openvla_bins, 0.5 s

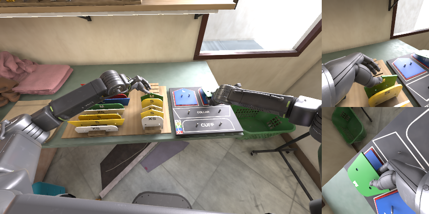R 292 -74 716, -9 -55 83, 30 78 55, 0, tips 14 35 105, 18 47 106, 3 43 104, -11 39 102, -24 40 92. L -61 -81 614, 59 48 65, 5 78 -62, 14, tips 13 -26 104, 20 -52 105, 5 -52 106, -9 -34 56, -18 -33 50. Base. Head 4 51. Camera 581, 0 -63 -78

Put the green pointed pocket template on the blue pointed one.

127 135 137 97 133 127 0 128 128 128 128 128 128 128 128 128 128 128 128 128 128 128 136 139 143 128 128 128 0 127 122 128 128 134 128 128 136 128 128 128 128 128 128 128 128 128 128 128 128
